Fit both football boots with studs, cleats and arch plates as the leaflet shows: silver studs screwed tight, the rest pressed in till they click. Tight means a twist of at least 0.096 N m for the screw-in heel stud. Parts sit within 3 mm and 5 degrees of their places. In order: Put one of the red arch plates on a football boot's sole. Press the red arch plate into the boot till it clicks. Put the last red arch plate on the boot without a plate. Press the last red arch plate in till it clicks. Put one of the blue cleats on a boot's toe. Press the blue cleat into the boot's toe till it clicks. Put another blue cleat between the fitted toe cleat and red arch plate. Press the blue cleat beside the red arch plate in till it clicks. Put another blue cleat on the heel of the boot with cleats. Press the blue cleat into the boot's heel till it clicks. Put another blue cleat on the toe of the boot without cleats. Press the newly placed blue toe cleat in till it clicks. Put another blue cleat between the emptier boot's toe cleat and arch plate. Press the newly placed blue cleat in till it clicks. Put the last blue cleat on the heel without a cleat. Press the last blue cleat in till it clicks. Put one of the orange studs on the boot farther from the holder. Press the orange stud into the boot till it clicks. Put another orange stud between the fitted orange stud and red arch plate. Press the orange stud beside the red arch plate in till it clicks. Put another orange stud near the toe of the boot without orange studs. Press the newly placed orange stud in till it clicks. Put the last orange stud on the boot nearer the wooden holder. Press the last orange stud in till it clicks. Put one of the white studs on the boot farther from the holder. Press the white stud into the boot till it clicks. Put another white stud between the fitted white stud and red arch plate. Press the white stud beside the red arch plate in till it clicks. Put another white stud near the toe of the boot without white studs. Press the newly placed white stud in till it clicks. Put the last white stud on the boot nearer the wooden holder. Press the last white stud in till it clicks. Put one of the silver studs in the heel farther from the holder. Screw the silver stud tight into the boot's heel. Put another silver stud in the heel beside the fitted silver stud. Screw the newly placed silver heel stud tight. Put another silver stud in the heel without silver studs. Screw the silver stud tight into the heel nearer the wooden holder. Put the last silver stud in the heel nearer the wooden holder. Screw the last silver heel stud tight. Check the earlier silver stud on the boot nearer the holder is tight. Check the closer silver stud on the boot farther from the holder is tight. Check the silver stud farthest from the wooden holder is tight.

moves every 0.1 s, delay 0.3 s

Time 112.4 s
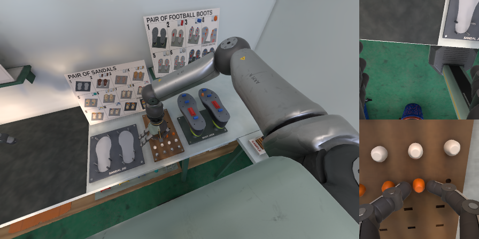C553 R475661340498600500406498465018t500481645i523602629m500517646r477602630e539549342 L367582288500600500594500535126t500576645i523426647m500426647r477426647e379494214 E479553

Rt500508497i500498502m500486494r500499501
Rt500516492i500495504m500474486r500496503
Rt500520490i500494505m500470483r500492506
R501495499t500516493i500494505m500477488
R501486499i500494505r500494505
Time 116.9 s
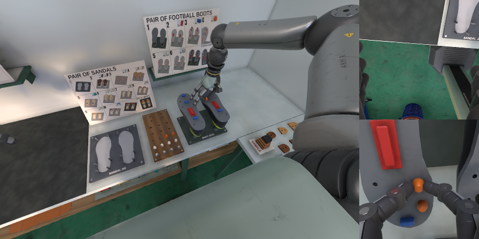C553 R539628383498600499406497465010t500485645i523581644m500512646r477581644e590531333 L366582288500600500594500535126t500576645i523426647m500426647r477426647e378494214 E479553

Ri500503499r500502498
Ri500505498r500504497
R501502499i500505497r500506497
Rt500503499i500503498m500495498r500504498
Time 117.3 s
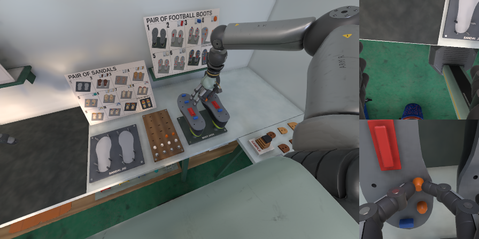C553 R539629383498600499406497465007t500486644i523581644m500511646r477581644e590532334 L366582288500600500594500535126t500576645i523426647m500426647r477426647e378494214 E479553

Rt500501500i500499500m500498500r500499501
Rt500499500i500497502m500501500r500495502
Ri500497502r500496502
Rt500498500m500501500
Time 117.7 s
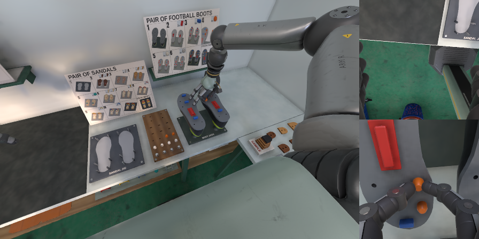C553 R539629383498600499406497465007t500486644i523586641m500511646r477587641e590532334 L366582288500600500594500535126t500576645i523426647m500426647r477426647e378494214 E479553

Rm500501500
Rt500497500m500503500
Rt500494500i500506496m500506500r500506497
Rt500493500i500513492m500507500r500512493
